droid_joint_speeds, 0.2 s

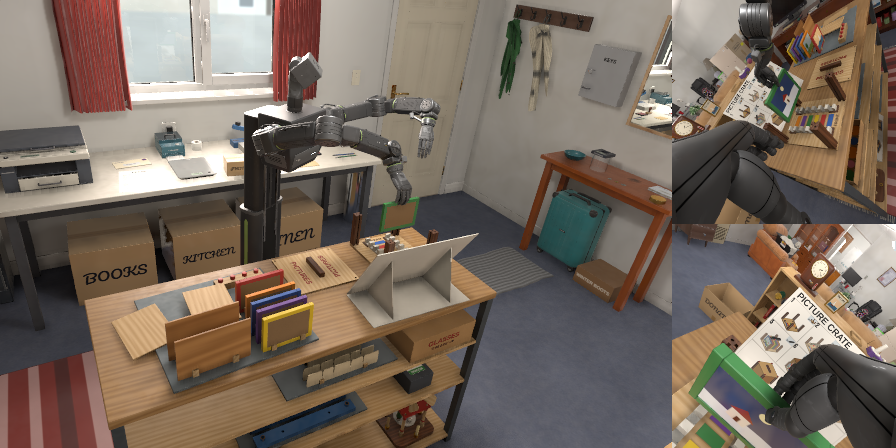R joints 115 8 -121 86 80 -71 105, 593 -18 260, 0 2 -100, 90 -43 0, 9, tips 13 27 105, 18 49 106, 4 49 105, -10 47 102, -23 44 92. L joints 106 69 -92 85 124 -80 -53, 508 345 341, 0 0 -100, -35 94 0, 81, tips 13 10 103, 18 -89 104, 3 -90 105, -11 -90 102, -24 -88 86. Torso joints 825. Base. Camera 1178 -1653 1079, -41 77 -48, 86 51 9

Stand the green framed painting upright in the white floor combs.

[-0.28, -0.13, -0.23, -0.04, -0.26, 0.19, 0.31, 1.00, 0.000, 0.000, 0.000, 0.000, 0.000, 0.000, 0.000, 0.000, 0.000, 0.000, 0.000, 0.000, 0.000, 0.000, 0.000, 0.00, 0.01, 0.00, 0.01, 0.00, 0.00, 0.00, 0.00, 0.000, 0.000, 0.000, 0.000, 0.000, 0.000, 0.000, 0.000, 0.000, 0.000, 0.000, 0.000, 0.000, 0.000, 0.000, 0.002, 0.000, 0.000, 0.00]
